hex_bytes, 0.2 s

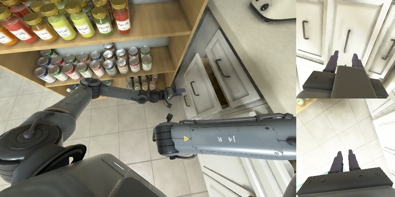R 75 592 16, 5 99 10, 98 -4 -17, 20. L 234 631 291, 95 21 24, 20 -98 4, 45. Base. Head 31 69. Camera 1208, 0 93 36, 100 0 0

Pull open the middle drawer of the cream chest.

7FF804800800800800C878717FA9CC7F87FD7EF84D800800800800800
